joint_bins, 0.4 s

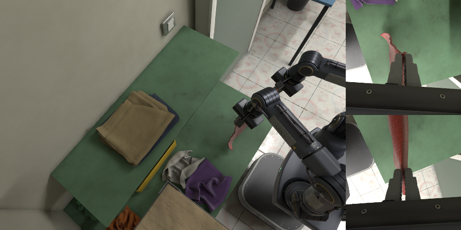R joints -94 26 -88 93 12 75 -70, 408 -112 1160, 21 12 -97, 95 -27 17, 5. L joints -57 24 -34 79 -16 81 100, 467 94 1161, 21 11 -97, 95 -28 17, 4. Torso joints 501. Base. Camera 410 489 2070, 31 -27 -91, -80 -59 -10

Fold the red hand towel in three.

116 120 129 131 119 142 109 16 104 101 122 157 121 142 178 1 128 128 128 128
